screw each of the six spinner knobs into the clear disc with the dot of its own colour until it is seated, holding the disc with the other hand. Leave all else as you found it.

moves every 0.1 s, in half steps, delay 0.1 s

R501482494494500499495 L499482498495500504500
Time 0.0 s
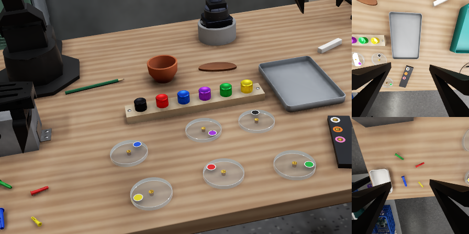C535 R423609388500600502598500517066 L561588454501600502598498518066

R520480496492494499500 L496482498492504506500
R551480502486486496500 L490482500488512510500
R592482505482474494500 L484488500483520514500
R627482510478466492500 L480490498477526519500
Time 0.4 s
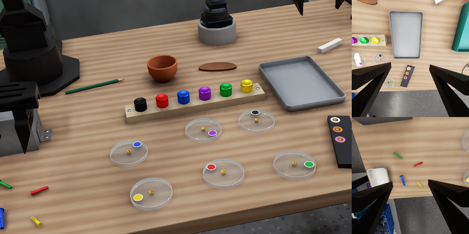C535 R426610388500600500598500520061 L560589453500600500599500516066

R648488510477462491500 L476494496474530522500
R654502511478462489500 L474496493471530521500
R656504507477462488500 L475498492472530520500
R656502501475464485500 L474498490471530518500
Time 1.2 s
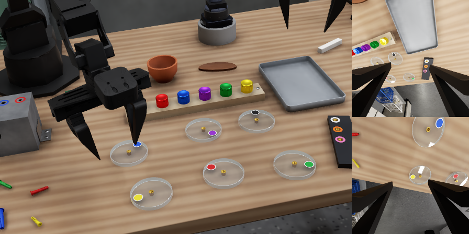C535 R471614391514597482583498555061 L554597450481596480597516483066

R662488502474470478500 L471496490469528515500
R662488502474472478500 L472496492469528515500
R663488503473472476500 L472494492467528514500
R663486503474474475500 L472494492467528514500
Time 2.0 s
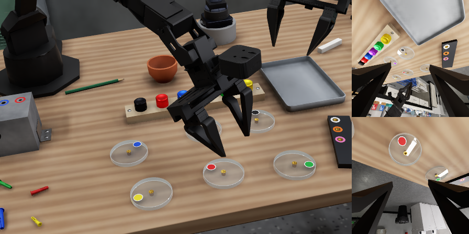C535 R521618393542585468563499577061 L546605445462584461585516450066

R654480505475482469500 L471518490469524507500
R639480505477484472500 L471516490471524506500
R616480503480486475500 L474512493474520506500
R592476502482490478500 L478506495478516505500
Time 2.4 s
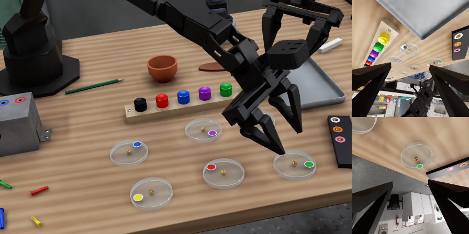C535 R539620395553577464557499582061 L543609444455577455579510439066

R567472499488494482500 L483502498484512506500
R543468499490496485500
hold
R516466494
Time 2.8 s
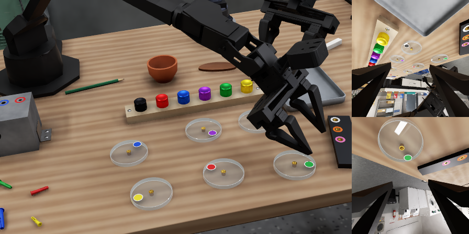C535 R548621395559572463554500584061 L542611443451573452575507434066

hold
R508482488497502497500
R504506473497508500500
R501530466500510503500
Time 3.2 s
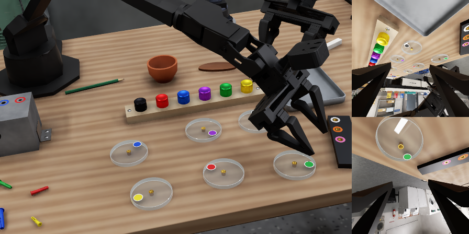C535 R549622395559571462554500584061 L542611443451573452575507434066

R499546464501512504500
R493528475
R483492488496506498500
R474466506493502495500
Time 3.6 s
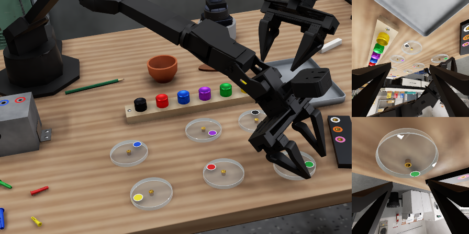C535 R547632392554575461558500581061 L542611443451573452575507434066

R461456519493500495500
R455446527
R452446529
R450448531
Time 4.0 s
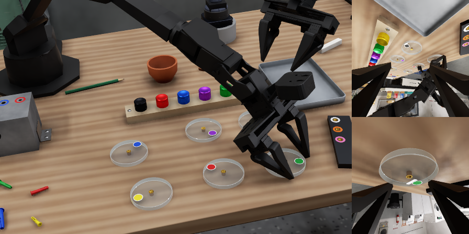C535 R541635396552576461558501581061 L542611443451573452575507434066

R450450531494500492500
R452452529
R455452527
R461454522
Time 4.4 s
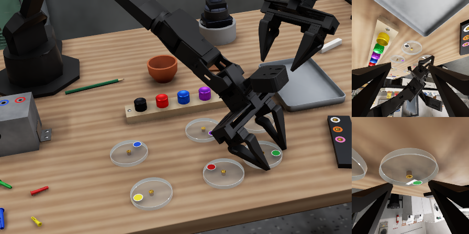C535 R531634403552576461558501581061 L542611443451573452575507434066

R469454515
R478456508
hold
R499442493492500491500
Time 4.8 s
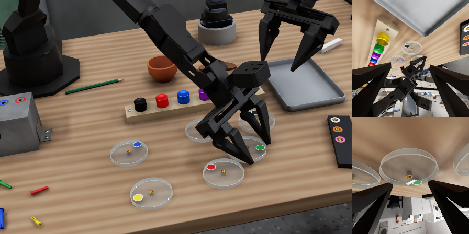C535 R526634406553576461558502582061 L542611443451573452575507434066

R505424488490500488500
R507416486489500486500
R507424486
hold
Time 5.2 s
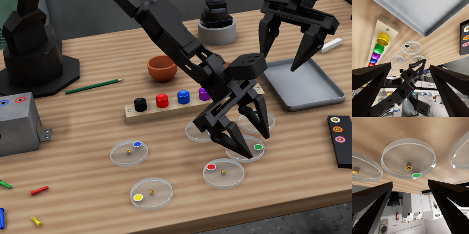C535 R526630406554574460558502582061 L542611443451573452575507434066

hold
R501454489495502494500
R488446482496508493500
R466436471501518492500
R435436450506534495500
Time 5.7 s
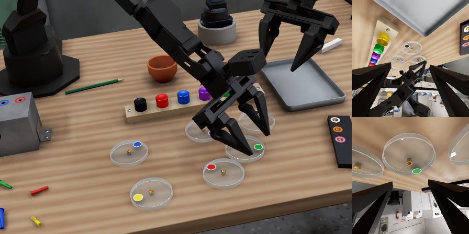C535 R526629406554573459558502581061 L542611443451573452575507434066

R407442431510548497500
R391448421507556499500
R387452419504558502500
R391454424498558501500
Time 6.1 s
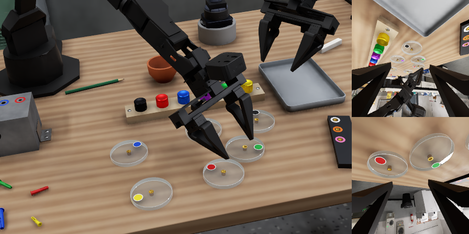C535 R512626397542577453578496563061 L542611443451573452575507434066

R396454427493558501500
R398456429489558499500
R398458429484558500500
R399476430484556503500
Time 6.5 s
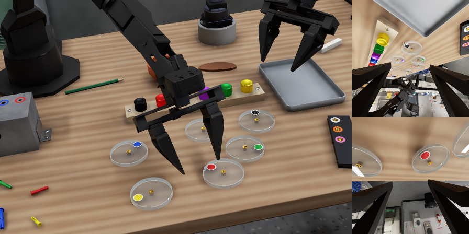C535 R498625388526578444593496537061 L542611443451573452575507434066

R403492435484552503500
R417502446485544504500
R432508458487534503500
R457502473490520503500
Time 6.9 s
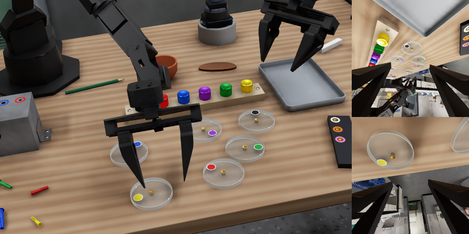C535 R483625379506575434600498508061 L542611443451573452575507434066

hold
R490490490
hold
R498492494
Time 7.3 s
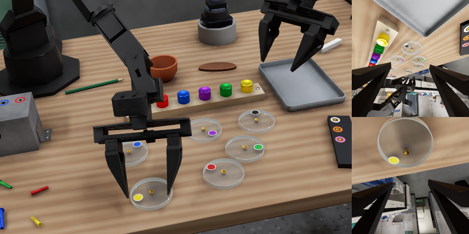C535 R477626376499572431600500499061 L542611443451573452575507434066

R500506490501502502500
R501522489503502503500
R503530500504500505500
R509524514
